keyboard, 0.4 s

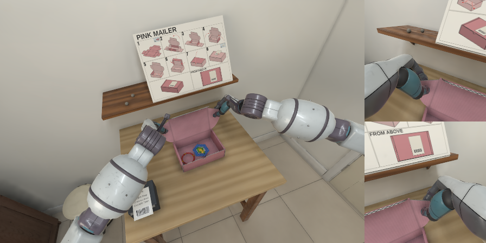R 115 603 638, -59 79 16, 26 0 97, 0, tips 21 45 152, 29 64 153, 6 67 155. L -159 597 541, 37 78 51, 81 0 -59, 0, tips 21 -45 153, 29 -64 153, 6 -68 154. Base. Camera 1551, -8 71 70, 99 11 0

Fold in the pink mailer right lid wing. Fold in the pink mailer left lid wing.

R> a1 r5 s24 i2 e12 j5 x1 L> d16 r4 s18 i5 q12 l2 x1
